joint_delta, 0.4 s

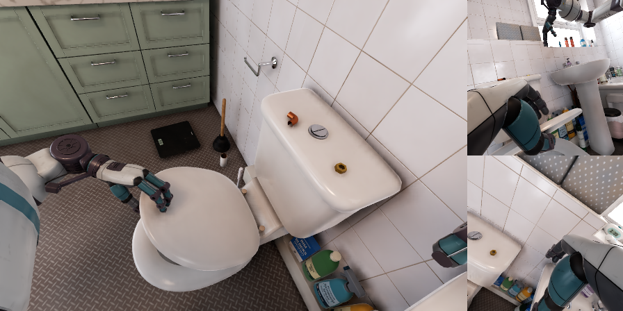R joints 146 28 -82 124 -103 98 -86, 599 54 578, 0 0 -100, 100 0 0, 119, tips 21 -14 152, 30 130 154, 6 130 155. L joints -20 12 48 127 121 -67 -67, 262 384 183, 36 -57 -74, -77 26 -58, 43, tips 22 -26 153, 30 -89 155, 6 -89 155. Torso joints 273. Camera 325 83 749, 30 55 -78, 92 -38 8

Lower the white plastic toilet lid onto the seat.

L508460435342617418192498t500498499i500499500m500500500
